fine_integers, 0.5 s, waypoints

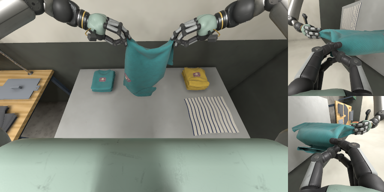R 555 -138 1374, 1 88 -47, 1 47 88, 0, tips 0 2 141, 23 -7 141, 0 16 149, -23 -7 141. L 556 79 1376, -1 -88 -47, -1 47 -88, 0, tips 0 -2 140, 23 6 141, 0 -16 149, -23 4 141. Base. Head 0 60. Camera 122 0 1648, 49 0 -87, 0 -100 0
55508,-13841,137409,-214,-26950,-16124,0,0,174,14099,2303,-675,14071,0,1618,14941,-2303,-686,14070,55648,7925,137599,26,-26859,16141,0,0,-190,13971,2303,576,14098,0,-1610,14899,-2303,430,14102,0,0,0,8,10499

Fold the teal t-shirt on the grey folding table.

55348,-17276,137435,-67,-26894,-16090,0,0,1559,13192,2303,-653,14107,0,-697,13998,-2303,-700,14057,55467,3758,137540,151,-26892,16154,13,0,-1324,13244,2303,578,14087,0,545,14043,-2303,435,14094,1,-5,-3,17,10473
